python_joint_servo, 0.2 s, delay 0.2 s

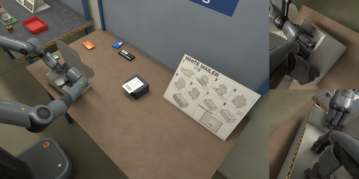R joints 34 34 -53 68 -92 51 110, 501 -27 880, 0 1 -100, 7 100 1, 53, tips 18 11 124, 27 80 125, 6 81 124, -16 81 121. L joints 24 57 -56 109 66 -34 -49, 506 129 910, 33 -2 -94, -5 100 -4, 4, tips 17 -37 123, 25 -58 124, 6 -57 124, -13 -56 122. Torso joints 816. Base. Camera 284 -877 1811, 42 46 -78, 74 -68 0
right.servo_j([0.601, 0.585, -0.933, 1.195, -1.602, 0.899, 1.927])
right.gripper.move(0.053)
right.move_thumb(0.018, 0.011, 0.124)
right.move_index(0.027, 0.080, 0.125)
right.move_middle(0.006, 0.081, 0.124)
right.move_ring(-0.016, 0.081, 0.121)
left.servo_j([0.426, 0.993, -0.973, 1.903, 1.159, -0.598, -0.860])
left.gripper.move(0.004)
left.move_thumb(0.017, -0.037, 0.123)
left.move_index(0.025, -0.058, 0.124)
left.move_middle(0.006, -0.057, 0.124)
left.move_ring(-0.013, -0.056, 0.122)
torso.move(0.816)
base.move(0.000, 0.000, 0.000)

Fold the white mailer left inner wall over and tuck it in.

right.servo_j([0.584, 0.567, -0.929, 1.155, -1.586, 0.886, 1.874])
right.gripper.move(0.050)
right.move_thumb(0.016, 0.015, 0.124)
right.move_index(0.027, 0.082, 0.125)
right.move_middle(0.006, 0.082, 0.125)
right.move_ring(-0.016, 0.082, 0.121)
left.servo_j([0.294, 1.022, -0.975, 1.919, 1.106, -0.261, -1.036])
left.gripper.move(0.000)
left.move_thumb(0.017, -0.046, 0.120)
left.move_index(0.024, -0.054, 0.123)
left.move_ring(-0.013, -0.053, 0.120)
